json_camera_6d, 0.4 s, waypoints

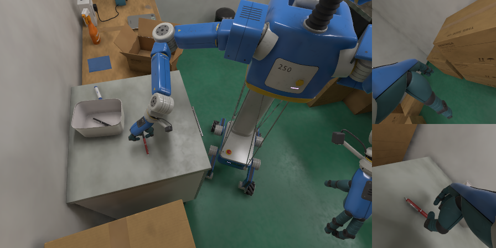R -192 64 877, -4 51 86, -94 26 -20, 12, tips 18 28 106, 18 66 108, 6 44 74. L 368 209 502, -4 51 86, 30 -81 50, 96, tips 15 12 123, 21 -106 124, 4 -106 125. Base. Camera 1731, 4 -51 -86
{"right": {"position": [-0.192, 0.064, 0.877], "rotation": [0.325, 0.821, -0.470, -0.945, 0.262, -0.197], "gripper": 0.012, "thumb": [0.018, 0.028, 0.106], "index": [0.018, 0.066, 0.108], "middle": [0.006, 0.044, 0.074]}, "left": {"position": [0.368, 0.209, 0.502], "rotation": [-0.954, -0.273, 0.124, 0.298, -0.814, 0.498], "gripper": 0.096, "thumb": [0.015, 0.012, 0.123], "index": [0.021, -0.106, 0.124], "middle": [0.004, -0.106, 0.125]}, "base": [0.000, 0.000, 0.000]}

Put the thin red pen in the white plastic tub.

{"right": {"position": [-0.192, 0.086, 0.915], "rotation": [0.318, 0.821, -0.475, -0.948, 0.256, -0.191], "gripper": 0.013, "thumb": [0.018, 0.028, 0.106], "index": [0.018, 0.067, 0.108], "middle": [0.006, 0.044, 0.074]}, "left": {"position": [0.368, 0.208, 0.502], "rotation": [-0.954, -0.273, 0.124, 0.298, -0.814, 0.498], "gripper": 0.096, "thumb": [0.015, 0.012, 0.123], "index": [0.021, -0.106, 0.124], "middle": [0.004, -0.106, 0.125]}, "base": [0.000, 0.000, 0.000]}
